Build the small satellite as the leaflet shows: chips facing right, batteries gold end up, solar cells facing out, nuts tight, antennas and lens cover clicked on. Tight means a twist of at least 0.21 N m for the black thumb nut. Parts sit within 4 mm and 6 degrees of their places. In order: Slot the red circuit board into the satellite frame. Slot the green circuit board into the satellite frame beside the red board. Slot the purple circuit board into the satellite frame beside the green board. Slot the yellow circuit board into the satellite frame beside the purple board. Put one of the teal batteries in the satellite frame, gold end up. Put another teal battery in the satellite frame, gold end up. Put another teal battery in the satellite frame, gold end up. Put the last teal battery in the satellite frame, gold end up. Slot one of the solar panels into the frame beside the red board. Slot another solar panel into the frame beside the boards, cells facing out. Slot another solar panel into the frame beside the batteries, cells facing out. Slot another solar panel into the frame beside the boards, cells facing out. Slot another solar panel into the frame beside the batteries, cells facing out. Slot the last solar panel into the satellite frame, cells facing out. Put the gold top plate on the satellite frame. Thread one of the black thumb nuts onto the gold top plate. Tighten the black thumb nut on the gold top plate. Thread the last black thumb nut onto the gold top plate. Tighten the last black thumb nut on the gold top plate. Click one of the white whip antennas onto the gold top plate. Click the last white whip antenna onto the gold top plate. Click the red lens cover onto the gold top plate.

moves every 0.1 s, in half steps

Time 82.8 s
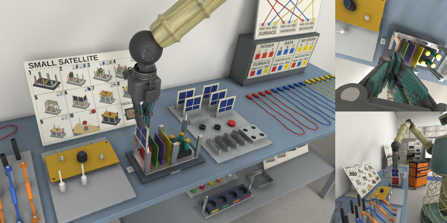C535 R490631418500600501588500547002e582498433

R500524500
R500548500500500500500
R500562500
R500564500
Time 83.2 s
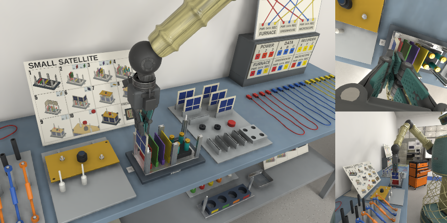C535 R489638418500600501588499547002e578502433

R502560499e472532501
R500552500e477530505
R501542502
R500528500
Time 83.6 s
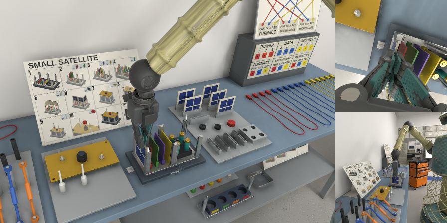C535 R490652418500600500588500547002e573508433

R502512499
R503504501
hold
hold
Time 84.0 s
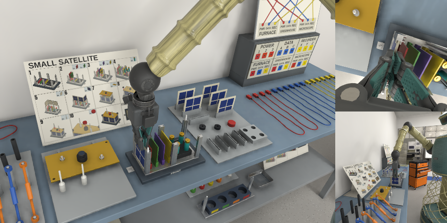C535 R490653418500600501588500547002e572509433

R500504500500500500510
R500504500500500500506
hold
hold
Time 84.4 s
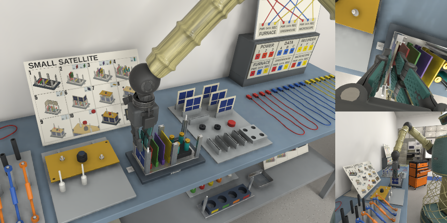C535 R490654418500600501588500547012e572509433

R502494499
R502472503500502500500
R506448510500506500500
R521446529500518500500e538464511
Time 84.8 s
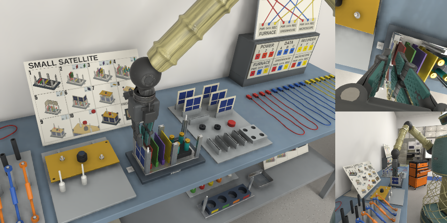C535 R490648419500600501589500545012e575505433

R535460551500530500500e542468518
R538480564499534498500e536476520
R536494565499534498512e530482517
R538500564500536500500e527484516
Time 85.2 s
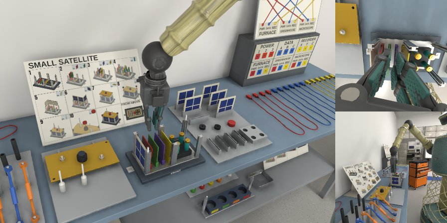C535 R497642430500600500597500525012e583500437

R540498562500536500500e526484514
R541498564500534500500e526486514
R541500564502534499500e526490514
R540500562502536499500
